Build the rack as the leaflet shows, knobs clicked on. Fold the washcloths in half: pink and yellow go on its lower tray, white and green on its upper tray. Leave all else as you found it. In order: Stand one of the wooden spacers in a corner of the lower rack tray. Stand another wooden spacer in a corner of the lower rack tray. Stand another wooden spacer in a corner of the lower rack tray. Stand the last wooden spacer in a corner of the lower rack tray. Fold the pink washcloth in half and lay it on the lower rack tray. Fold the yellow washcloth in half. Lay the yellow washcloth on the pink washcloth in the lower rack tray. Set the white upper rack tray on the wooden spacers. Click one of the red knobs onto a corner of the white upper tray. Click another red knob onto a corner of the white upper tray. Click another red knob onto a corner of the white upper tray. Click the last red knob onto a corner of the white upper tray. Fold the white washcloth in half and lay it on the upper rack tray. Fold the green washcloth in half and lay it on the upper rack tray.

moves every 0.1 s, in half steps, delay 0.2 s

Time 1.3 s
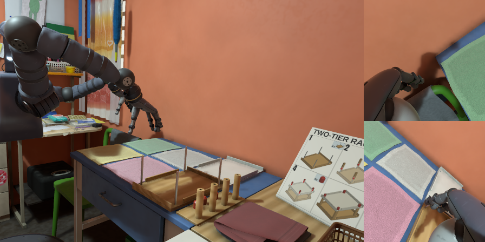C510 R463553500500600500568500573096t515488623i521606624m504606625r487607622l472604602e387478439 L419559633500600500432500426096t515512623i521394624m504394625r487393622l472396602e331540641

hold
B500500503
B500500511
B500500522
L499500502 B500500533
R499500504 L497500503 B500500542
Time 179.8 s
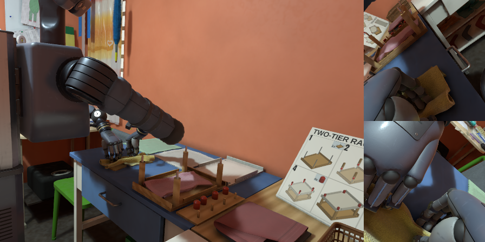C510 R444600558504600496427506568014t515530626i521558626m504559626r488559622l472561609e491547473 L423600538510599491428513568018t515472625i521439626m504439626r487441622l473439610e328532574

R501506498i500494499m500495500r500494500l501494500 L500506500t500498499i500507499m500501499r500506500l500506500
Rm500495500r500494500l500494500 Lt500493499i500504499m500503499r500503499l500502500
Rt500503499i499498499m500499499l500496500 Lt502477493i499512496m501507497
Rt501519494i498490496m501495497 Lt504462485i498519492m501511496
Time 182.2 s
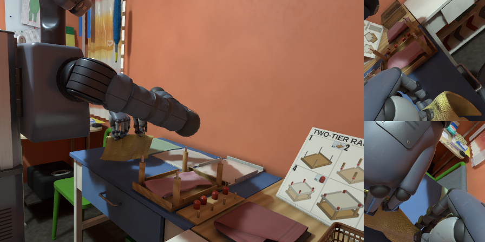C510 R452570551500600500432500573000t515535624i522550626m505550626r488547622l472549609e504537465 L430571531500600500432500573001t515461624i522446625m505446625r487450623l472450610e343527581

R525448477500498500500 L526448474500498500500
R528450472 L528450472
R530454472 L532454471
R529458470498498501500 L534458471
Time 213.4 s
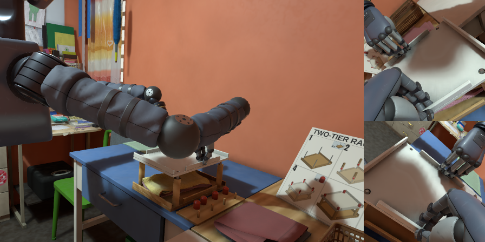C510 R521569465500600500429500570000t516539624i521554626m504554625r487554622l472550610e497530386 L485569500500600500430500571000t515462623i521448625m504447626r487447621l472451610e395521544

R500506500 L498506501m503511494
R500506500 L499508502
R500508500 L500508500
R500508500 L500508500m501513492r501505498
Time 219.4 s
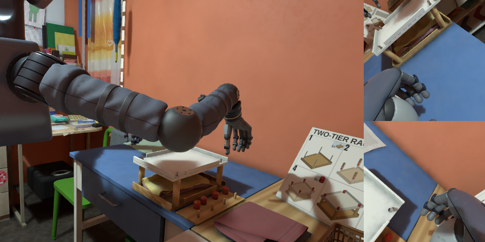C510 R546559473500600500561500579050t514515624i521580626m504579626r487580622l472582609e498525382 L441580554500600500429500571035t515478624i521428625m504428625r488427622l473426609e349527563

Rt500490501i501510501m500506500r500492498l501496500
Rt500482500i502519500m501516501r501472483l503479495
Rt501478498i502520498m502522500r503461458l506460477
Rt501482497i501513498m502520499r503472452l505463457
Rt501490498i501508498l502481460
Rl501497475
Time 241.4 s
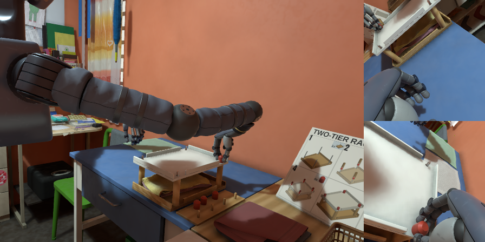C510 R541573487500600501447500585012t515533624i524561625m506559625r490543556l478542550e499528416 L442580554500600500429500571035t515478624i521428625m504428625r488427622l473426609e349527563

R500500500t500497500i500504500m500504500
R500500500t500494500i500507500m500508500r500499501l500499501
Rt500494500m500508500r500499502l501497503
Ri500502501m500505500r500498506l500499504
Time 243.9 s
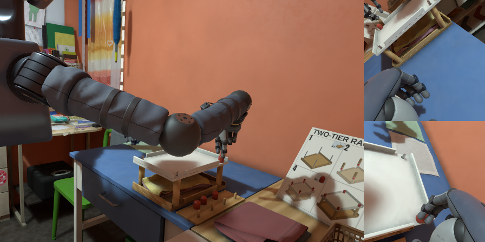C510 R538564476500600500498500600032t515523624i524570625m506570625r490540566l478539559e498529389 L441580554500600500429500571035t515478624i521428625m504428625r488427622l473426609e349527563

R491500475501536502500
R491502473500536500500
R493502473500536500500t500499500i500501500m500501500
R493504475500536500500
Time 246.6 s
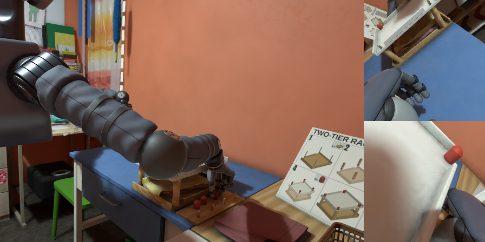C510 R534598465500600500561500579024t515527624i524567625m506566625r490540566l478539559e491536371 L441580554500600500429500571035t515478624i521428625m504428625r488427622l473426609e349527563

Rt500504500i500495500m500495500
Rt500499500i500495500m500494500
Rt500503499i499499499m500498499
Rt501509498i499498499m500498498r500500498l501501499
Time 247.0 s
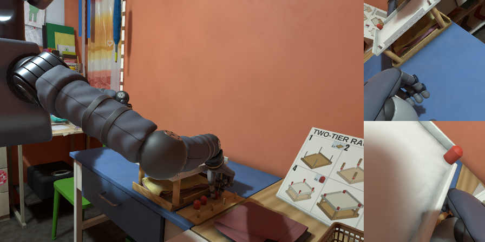C510 R534598465500600500561500579017t515530625i524562626m506561626r490540566l478539559e491536371 L441580554500600500429500571035t515478624i521428625m504428625r488427622l473426609e349527563

Rt501515496i499497499m500497498r500500497l501500497
Ri499495499m500496498l501501497
Ri499493498m499494498r500500497
Rt501511497r500500497l501500498
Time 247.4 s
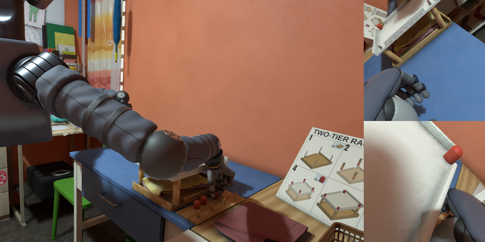C510 R534598465500600500561500579015t515532624i524562626m507561625r490540564l479539557e491536371 L442580554500600500429500571035t515478624i521428625m504428625r488427622l473426609e349527563

Rl500500498
Rr500500497l500500498
R500492500
R499480498r500501497l500501498
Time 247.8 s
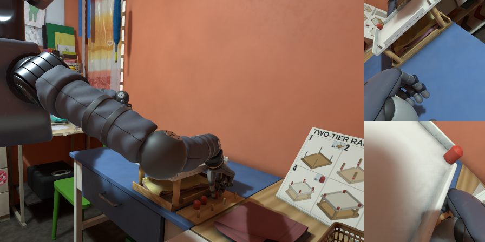C510 R534598465500600500561500579014t515532624i524562626m506560625r490540561l479539555e491536371 L441580554500600500429500571035t515478624i521428625m504428625r488427622l473426609e349527563

R501458498
R501438498e506472492
R501426498500496500500r500501498l500501498e508466492
R501426498500494500500
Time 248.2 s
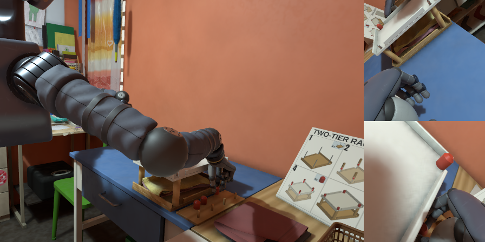C510 R535591464500600500561500579014t515532624i524562626m506560625r490541558l479540553e491534370 L442580554500600500429500571035t515478624i521428625m504428625r488427622l473426609e349527563

R500428500500490500500
R500428500498488501500r499502499
R499428502499486502500
R496430509501484502500
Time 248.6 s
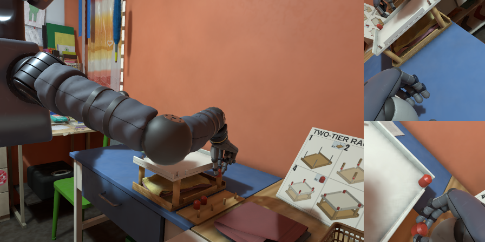C510 R535575464501600500556500583014t515532624i524562626m506560625r490541556l478541551e492528369 L441580554500600500429500571035t515478624i521428625m504428625r488427622l473426609e349527563

R488448526500478500500
R477472547500470500500
R472490559500466500500
R471498561500466500500
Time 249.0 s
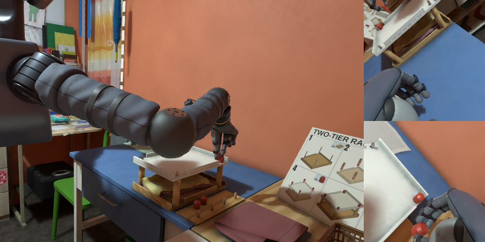C510 R533562468500600500543500590014t515532624i524562626m506560625r490543556l478541551e494525371 L441580554500600500429500571035t515478624i521428625m504428625r488427622l473426609e349527563

R471500561500466500500
R471500561500466500500
R471500561500466500500
R471500561502466499500
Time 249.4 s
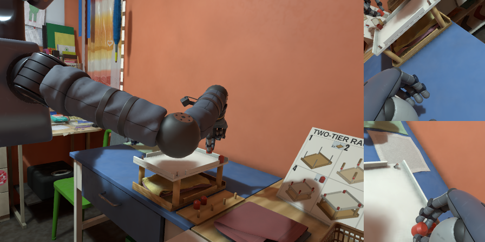C510 R526561482500600500518500598014t515532624i524562626m506560625r490543556l478541551e497528383 L441580554500600500429500571035t515478624i521428625m504428625r488427622l473426609e349527563

R471500561500466500500e507502564
R471500561500466500500e505498567
R471500561500466500500
R471500561502466499500
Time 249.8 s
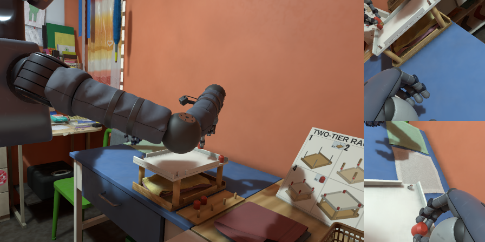C510 R521561494500600500495500600014t515532624i524562626m506560625r490543556l478541551e499530397 L442580554500600500429500571035t515478624i521428625m504428625r488427622l473426609e349527563

R471498561502466499500
R471500561500466500500
R472500559500468500500
R475502554500470500500
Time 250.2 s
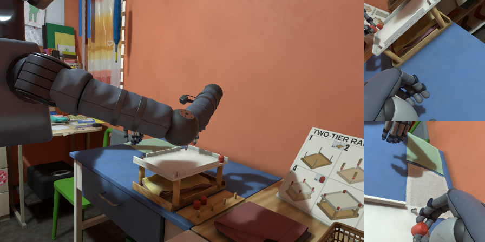C510 R513561509500600500465500594014t515532624i524562626m506560625r490543556l478541551e498530413 L442580554500600500429500571035t515478624i521428625m504428625r488427622l473426609e349527563

R481512538500478500500t500511497i499493498
R489522521500488500500
R496524507
R499516502
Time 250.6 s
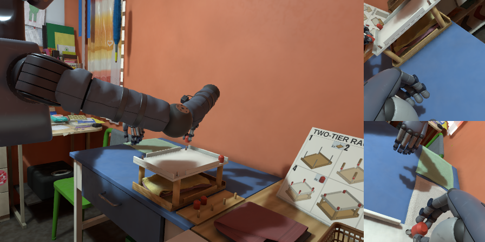C510 R508563519500600500448500585014t515532624i524561626m506560625r490543556l478541551e495529428 L441581554500600500429500571035t515478624i521428625m504428625r488427622l473426609e349527563

R500508500
hold
hold
hold
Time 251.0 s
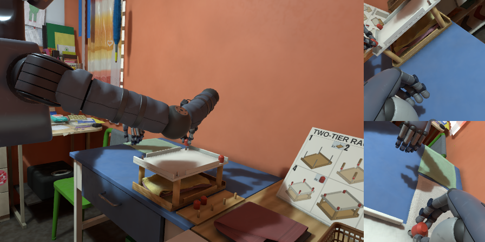C510 R508566520500600500447500585014t514532624i524561625m506560625r490543556l478541551e494531430 L442580554500600500429500571035t515478624i521428625m504428625r488427622l473426609e349527563

hold
R499500496
R497500497
R498502499
R500506500
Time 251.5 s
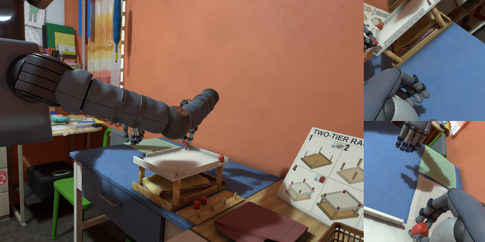C510 R508566520500600500447500585014t514532624i524561625m506560625r490543556l478541551e494531429 L441580554500600500429500571035t515478624i521428625m504428625r488427622l473426609e349527563

R500508500500498500500
R500510500
R500510500
R500508500
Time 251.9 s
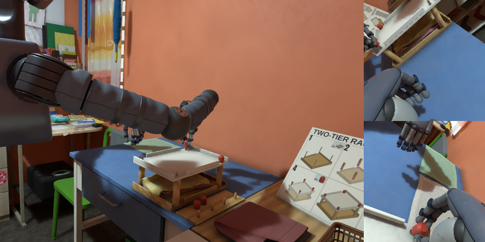C510 R508568520500600500446500584014t514532624i524561625m506560625r490543556l478541551e494531429 L441580554500600500429500571035t515478624i521428625m504428625r488427622l473426609e349527563

R499508498
R499508498
R500508500
R500508500
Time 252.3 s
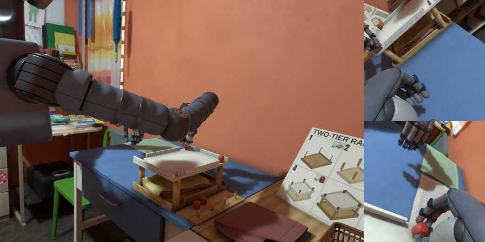C510 R508570520500600500446500584014t514532624i524561625m506560625r490543556l478541551e494532429 L441580554500600500429500571035t515478624i521428625m504428625r488427622l473426609e349527563

R500510500
R500508500
hold
Rt503511497
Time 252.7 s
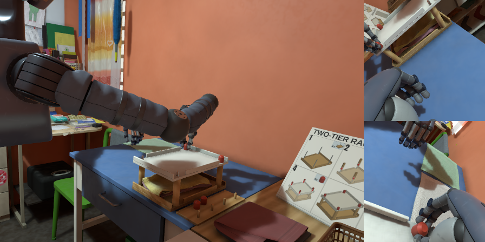C510 R508571520500600500446500584014t514532624i524561625m506560625r490543556l478541551e494533429 L441580554500600500429500571035t515478624i521428625m504428625r488427622l473426609e349527563

hold
hold
R499506498t502516495i498490497m500493497r500500501
R499510498t503525490i497486494m500488494l500500501
R499514498t504527489i497485494
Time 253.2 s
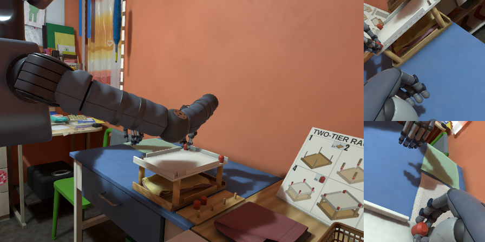C510 R508571520500600500446500584014t515532624i524561625m506560625r490543556l478541551e493533429 L441580554500600500429500571035t515478624i521428625m504428625r488427622l473426609e349527563

R499516498t504528489m500488494
R499516498t504527489r500500499l501500499
R499518498m499488495
R499520498
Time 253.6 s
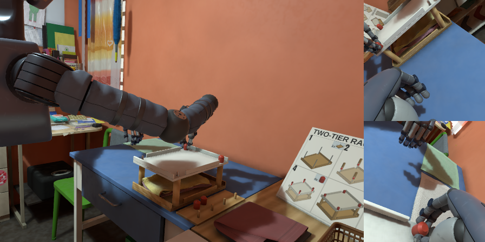C510 R508572520500600501447499584012t514532624i523560625m506559624r490543557l478541552e493533429 L441580554500600500429500571035t515478624i521428625m504428625r488427622l473426609e349527563

R499522498
hold
hold
hold
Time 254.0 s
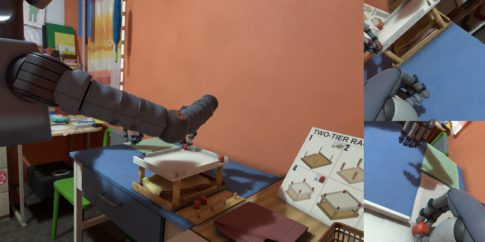C510 R508572520500600501447499584012t514533624i523560625m506559624r490543556l478541551e493534429 L441580553501600500429500571035t515478624i521428625m504428625r488427622l473426609e349527563

R501522498
hold
hold
hold
R499522498
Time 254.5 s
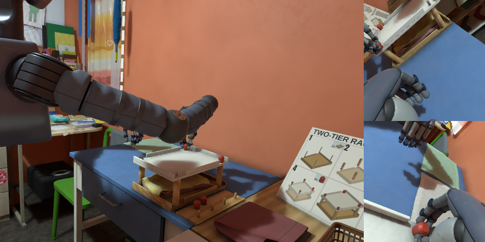C510 R508572520500600501447499584012t514532624i523560625m505558624r490543556l478541551e493534429 L441580553500600500429500571035t515478624i521428625m504428625r488427622l473426609e349527563

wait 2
R501518498
R501512498
R499508498
R499504498
R499500498
R499498498
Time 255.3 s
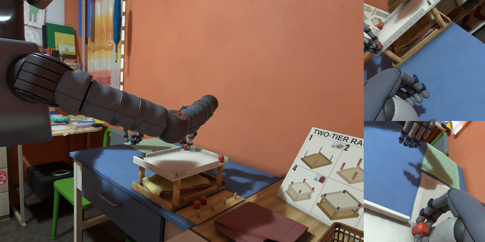C510 R508572520500600501446499584012t514532624i523560625m505559624r490543556l478541551e493534429 L441580554500600500429500571035t515478624i521428625m504428625r488427622l473426609e349527563

R499496498
Rt505521493i499489496m500493497
Rt505523492i499488496m500492497
R499498498t505525490i498486495m500490496
Rt505528489i497485495m500489495
Ri497485494
hold
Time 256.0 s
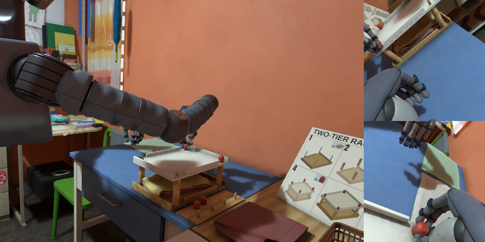C510 R508572520500600500446500584012t514533624i523561625m506559625r490543556l478541551e493533429 L442580554500600500429500570035t515478624i521428625m504428625r488427622l473426609e349527563

hold
R499494498
R499492498
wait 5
R499498498
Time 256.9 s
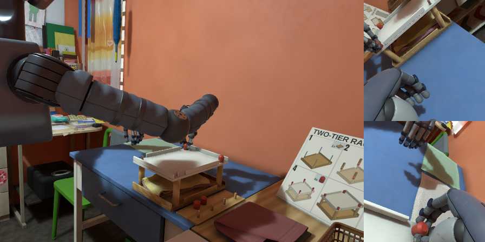C510 R508572520500600500446500584012t515533624i524561625m506559625r490543556l478541551e493533429 L442581554500600500429500571035t515478624i521428625m504428625r488427622l473426609e349527563

hold
R498498499
hold
Rt503517494i498490497m500493497
Rt500503499i500498499m500499499
Rt500499500i500501500m500501500
Rt500498500i500502500m500502500
Rt500497500i500503500m500503500
Rt501494500i500506500m500507500r500499501l500499501
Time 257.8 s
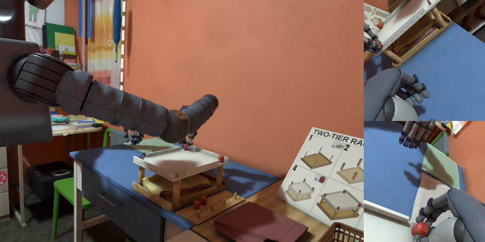C510 R508572520500600500446500584016t514530624i524562625m506561625r490543556l478541551e493533429 L442581554500600500429500571035t515478624i521428625m504428625r488427622l473426609e349527563

Rt501494500i500507500m500508500r500497503l500499503
Ri500504500r500498506l500498506
Rt500499500m500502500r500499504
Rr500500503
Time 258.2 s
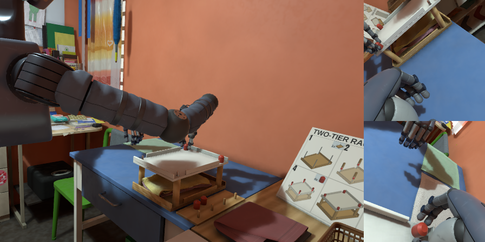C510 R508571520500600500446500584029t515525624i524569625m506569626r490541558l478540553e493533429 L441580554500600500429500571035t515478624i521428625m504428625r488427622l473426609e349527563

Rr500500502l501500502
Rr500500502
Rr500500502l501500502
Rr500500502
Rr500500502l500500502
R500496500r500500502
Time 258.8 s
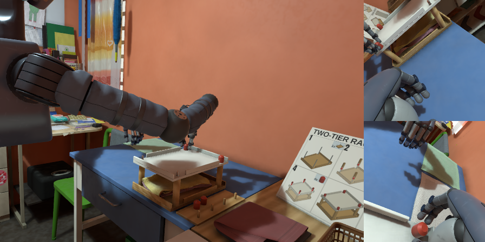C510 R508572520500600500446500584030t515524624i524569625m506570626r490540564l479539558e493533429 L441580554500600500429500571035t515478624i521428625m504428625r488427622l473426609e349527563

R500484500
R500468494500504500500
R503456479500510500500
R504458460500516500500
R508476442500524500500
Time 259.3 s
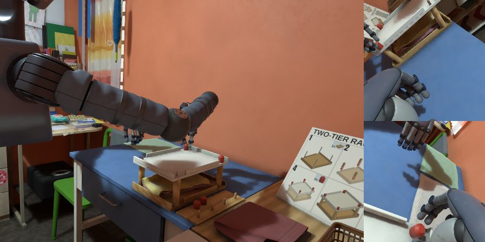C510 R508568519500600500447500585030t515524624i524569625m506570626r490540566l479539560e494532429 L441581554500600500429500571035t515478624i521428625m504428625r488427622l473426609e349527563

R510494429500528500500
R509502425500530500500
R508502428500532500500
R508500428501532502500
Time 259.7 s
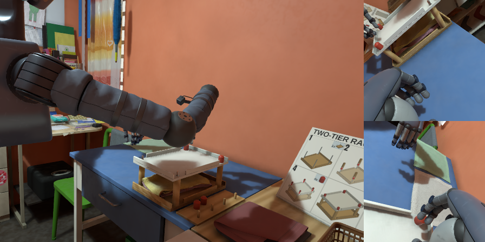C510 R509562510500600500460500592030t515524624i524569625m506570626r490540566l479539560e497533414 L441580554500600500429500571035t515478624i521428625m504428625r488427622l473426609e349527563

R510500427501530502500
R510500427500530500500
R510502427498530501500m500499500e490480416
R510500427498530501500e486476417
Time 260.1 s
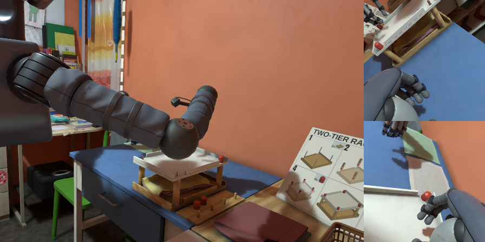C510 R511563491500600501486500599030t515524624i524569625m506570626r490540566l479539560e497533393 L441580554500600500429500571035t515478624i521428625m504428625r488427622l473426609e349527563

R508500428500530500500e483472420
R508502428501530502500
R509502425499532502500
R510500427500532500500
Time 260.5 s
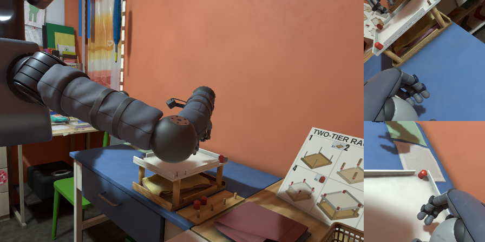C510 R513563477501600500507500600030t515524624i524569625m506569625r490540566l479539560e495528375 L442580554500600500429500571035t515478624i521428625m504428625r488427622l473426609e349527563

R508500428500530500500t500501500i500499500
R508500428498530501500
R509508432498530501500
R508524442500528500500
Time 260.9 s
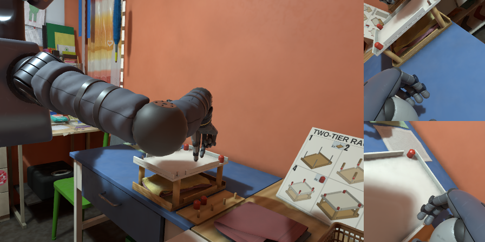C510 R516563459500600500533500594030t515524624i524569625m506569625r490540566l479539560e488519358 L442580554500600500429500571035t515478624i521428625m504428625r488427622l473426609e349527563

R505538457500524500500
R503544479500516500500
R501540496500510500500
R501528502500506500500
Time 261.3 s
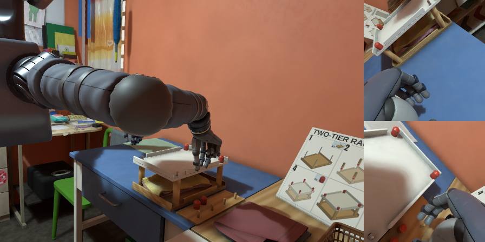C510 R517568446500600500553500585028t515525624i524568625m506569625r490540566l479539560e482509349 L441580554500600500429500571035t515478624i521428625m504428625r488427622l473426609e349527563

R500516500
hold
hold
hold
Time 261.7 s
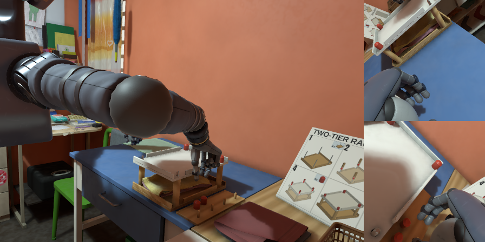C510 R518574445500600500557500582028t515525624i524568625m506569625r490540566l479539560e482510349 L442580554500600500429500571035t515478624i521428625m504428625r488427622l473426609e349527563

R501506502500502500500
R498516501
R496530499500506500500
R496542501500508500500
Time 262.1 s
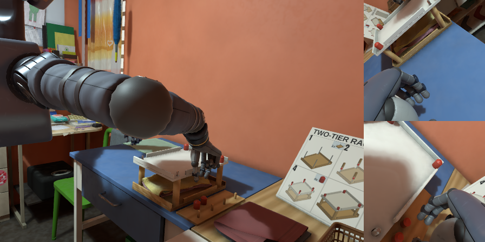C510 R517576445500600500558500582028t515525624i524568625m506569625r490540566l479539560e483511349 L441580554500600500429500571035t515478624i521428625m504428625r488427622l473426609e349527563

R498548501500506500500
R498548501500504500500
R500544500
R500542500
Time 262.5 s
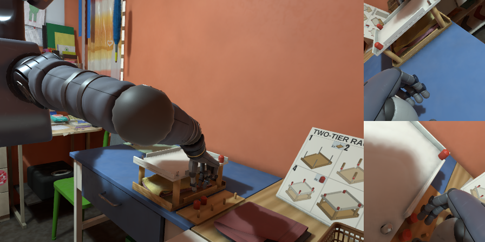C510 R517585445500600500561500579028t515525624i524568625m506569625r490540566l479539560e483514350 L441580554500600500429500571035t515478624i521428625m504428625r488427622l473426609e349527563

R498536501
R500530500
R500524500
R499520498
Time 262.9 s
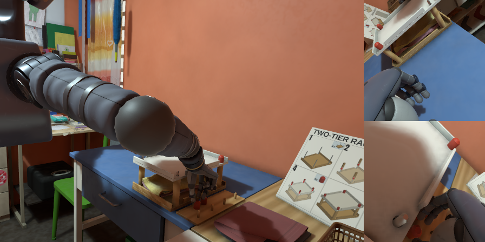C510 R517593445500600500561500579028t515525624i524568625m506569625r490540566l479539560e484518352 L441580554500600500429500571035t515478624i521428625m504428625r488427622l473426609e349527563

R499514498500502500500
R500508500
hold
hold
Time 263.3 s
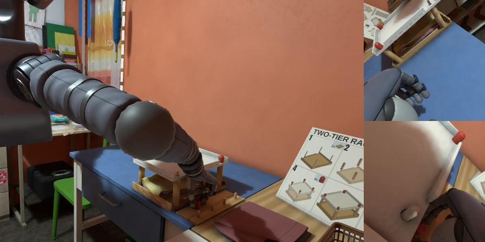C510 R517597445500600500562500578028t515525624i524568625m506569625r490540566l479539560e484520353 L441580554500600500429500571035t515478624i521428625m504428625r488427622l473426609e349527563

hold
Rt500505500i500495500m500495500
hold
Rt500505500i500495500m500494500
Rt500504500i500495500m500494500
Rt500504500i500495500m500494500
